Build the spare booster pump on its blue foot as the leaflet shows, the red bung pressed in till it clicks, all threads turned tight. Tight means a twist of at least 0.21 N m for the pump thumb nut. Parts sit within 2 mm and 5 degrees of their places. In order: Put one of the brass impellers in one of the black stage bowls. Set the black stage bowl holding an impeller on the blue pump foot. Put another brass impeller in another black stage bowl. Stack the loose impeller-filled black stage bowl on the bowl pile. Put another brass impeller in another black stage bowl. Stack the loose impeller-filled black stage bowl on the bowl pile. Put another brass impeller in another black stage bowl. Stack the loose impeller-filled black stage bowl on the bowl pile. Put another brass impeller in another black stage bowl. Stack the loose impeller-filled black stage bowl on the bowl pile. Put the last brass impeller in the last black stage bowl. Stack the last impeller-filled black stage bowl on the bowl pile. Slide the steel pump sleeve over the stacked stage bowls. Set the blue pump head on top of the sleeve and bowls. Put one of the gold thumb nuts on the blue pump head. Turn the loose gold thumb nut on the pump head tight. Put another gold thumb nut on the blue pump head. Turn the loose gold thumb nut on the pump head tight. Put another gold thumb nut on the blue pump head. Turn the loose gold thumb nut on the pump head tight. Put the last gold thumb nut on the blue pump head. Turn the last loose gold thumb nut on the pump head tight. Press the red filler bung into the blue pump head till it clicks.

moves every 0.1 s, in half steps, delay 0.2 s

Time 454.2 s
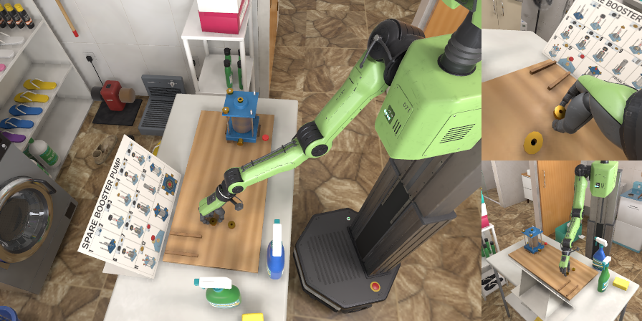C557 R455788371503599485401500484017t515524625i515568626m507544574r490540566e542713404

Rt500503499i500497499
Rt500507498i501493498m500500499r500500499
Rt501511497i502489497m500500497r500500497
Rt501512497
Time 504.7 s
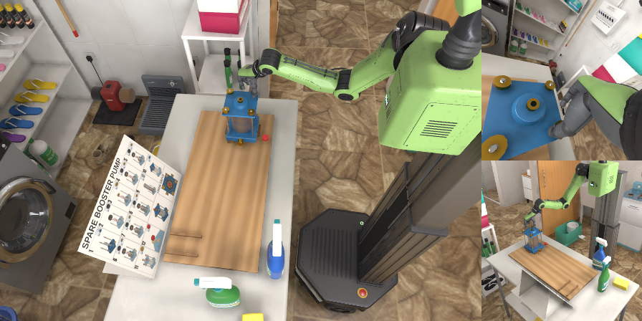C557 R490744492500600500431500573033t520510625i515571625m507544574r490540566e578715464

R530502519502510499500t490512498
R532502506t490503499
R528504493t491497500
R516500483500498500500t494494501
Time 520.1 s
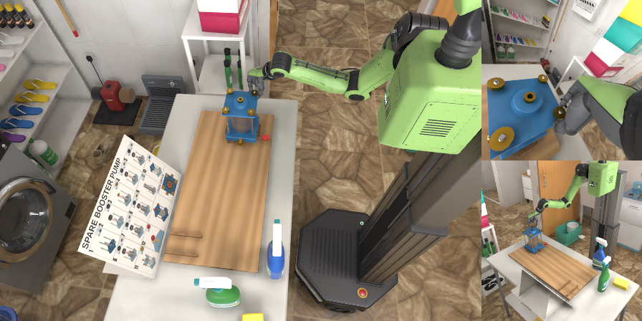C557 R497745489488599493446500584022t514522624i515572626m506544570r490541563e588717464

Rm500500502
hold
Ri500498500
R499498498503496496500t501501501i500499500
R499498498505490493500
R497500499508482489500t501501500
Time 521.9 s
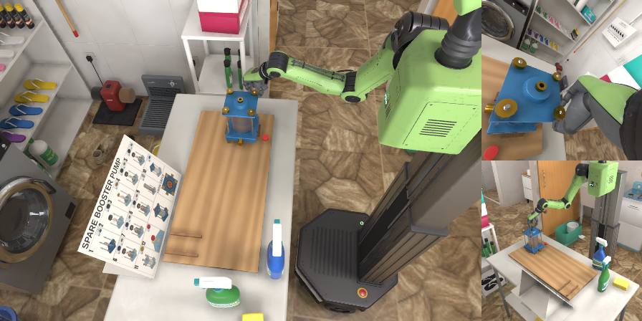C557 R497745488506599509420500559020t515523624i515571626m506543574r490541566e584718462

Rt500500499i500496499
Rt501509497i502487496m500500498r500500498
Rt502519493i504477492m500500497r500500497
Rt502524491i505472489m500500497
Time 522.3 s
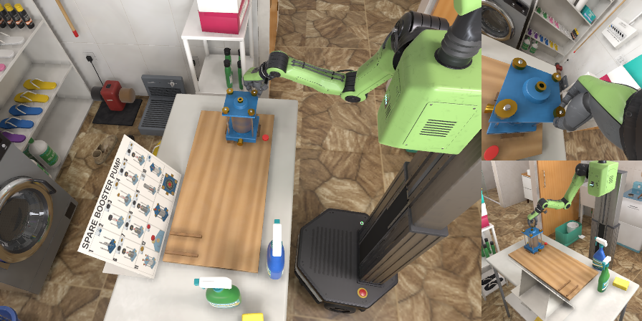C557 R497744488506599509420500559012t515528624i515566626m506544574r490541566e584718462

Rt502524491m500500497r500500497
R502500499498504501500t502525491i504473489m500500497r500500497
R500500500496508502500m500500497
R500500500494514505500m500500497r500501497
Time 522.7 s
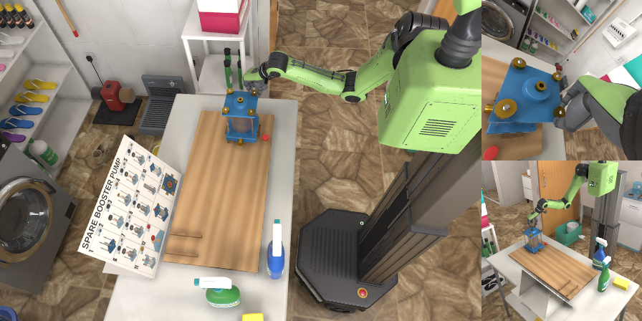C557 R497745489506600508420500560010t516529624i518564626m506544570r490541562e584718463

R499500498490518507500i497472488m500500497
R501500497489522510500t502526490i494474488m500500497r500501497
R504500503488526511500t507526491m500500497
R512498510488528513500t512526491i502476490m500500497r500501498
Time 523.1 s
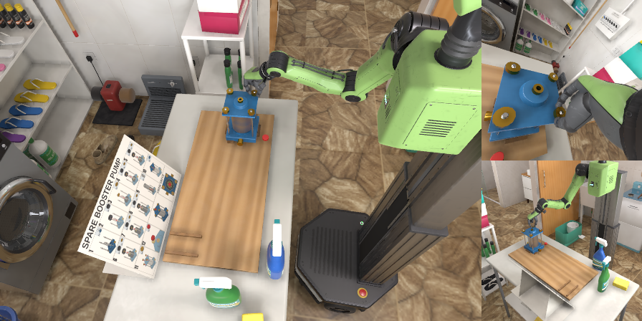C557 R496745488502600502427500568009t511529624i520562626m507544567r490542559e585717463

R515498512489528514500
R515500512489528514500t515526491m500501498r500501498
R513500507488528517500
R508500503490524516500
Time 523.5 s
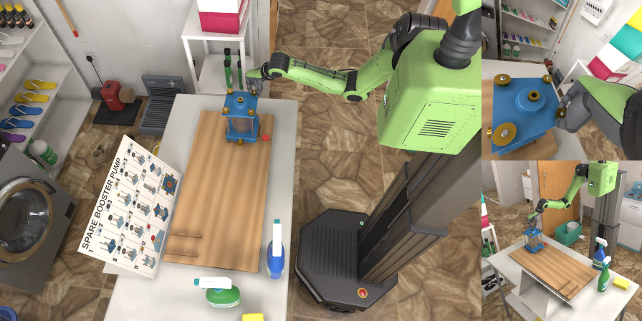C557 R496745488491599494441500581010t512529624i517563626m507544563r490543557e586718464

R508500503490520516500
R507500501493516513500
R505500502495510507500t514527490
R505500502497506504500
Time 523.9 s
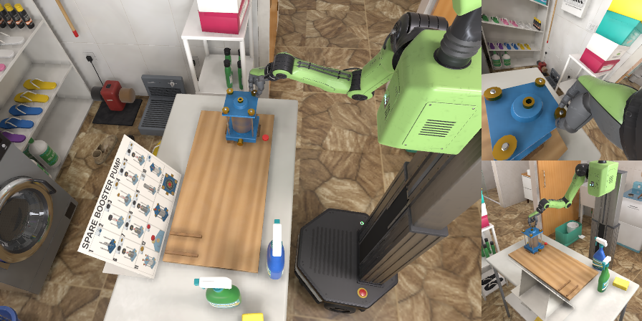C557 R497744488477597489455499589010t511529624i517563626m507545563r489543555e591718465

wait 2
Rt513520494i502480493
Rt504507499i500493498
Rt500499500i500501500
R504500503t500498500i499502500
Rt501496500i500503500
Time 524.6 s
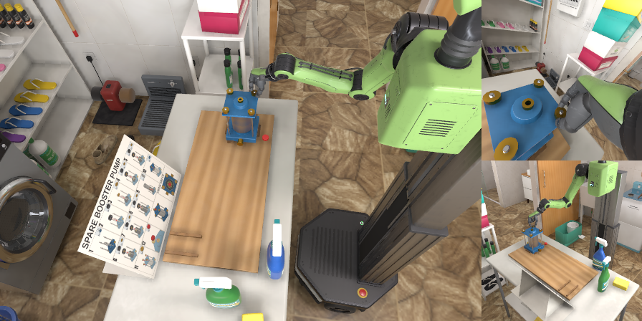C557 R497745488475596488457500590011t510529624i518564626m507545563r489543555e592718465

Rt501496500i500503500
Rt503493500i499507499m500499505r500498504
Rt503496500i498505499m500499506r501497506
Ri498503499m500500506r501497507
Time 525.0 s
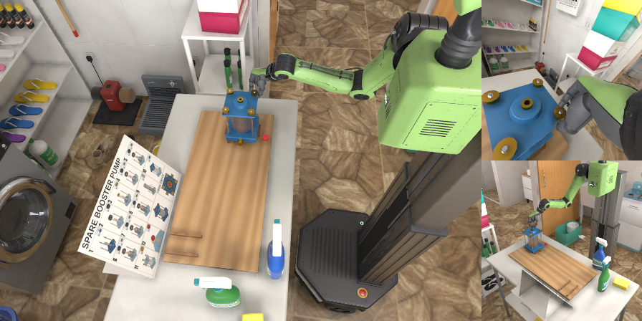C557 R497745489475596489457500591017t511525624i517568626m507545563r489543555e592718465

Rt502500501m500500506r500499506
Rm500500505r500500505
Rm500499504
hold
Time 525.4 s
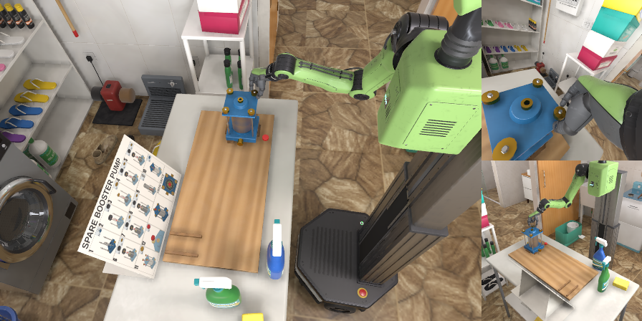C557 R497745489475596489458500591022t514521624i515572625m507544571r490540563e592718465

Rm500500501
hold
R500498500t501498500i500501500m500500501
R500486500500502500500
R500470500500504500500
R499454498500508500500
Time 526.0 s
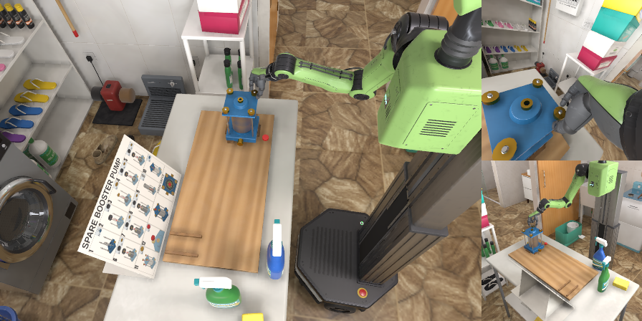C557 R497743489475596489458500591023t515520625i515573625m507543574r490540566e592718465

R499444498500508500500
R499450498500506500500
R502466499500504500500
R502482499
